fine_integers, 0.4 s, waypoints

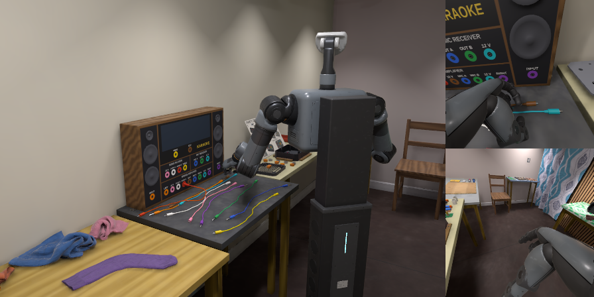R 529 -304 222, 44 12 -89, 3 -99 -12, 71, tips 17 -13 122, 29 105 124, 6 44 75, -13 40 67. L 635 268 45, 38 -26 -89, -42 -90 9, 10, tips 17 -28 107, 26 -65 109, 6 -44 75, -13 -40 66. Base. Camera -1308 739 702, 95 -21 -25, -21 -98 -1
52880,-30402,22192,-29433,-9,-6803,7078,1683,-1292,12186,2896,10495,12351,560,4377,7489,-1307,3995,6716,63537,26776,4534,28287,-5894,6420,1042,1728,-2760,10749,2561,-6506,10887,560,-4399,7495,-1309,-4005,6648,0,0,0

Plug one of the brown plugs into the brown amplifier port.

52862,-30409,22195,-29433,-8,-6800,7080,1682,-1266,12195,2906,10495,12350,560,4337,7519,-1255,3962,6785,65825,28818,2215,27879,-6558,6122,1043,1720,-2767,10755,2520,-6556,10836,560,-4338,7466,-1337,-3949,6645,2,0,4
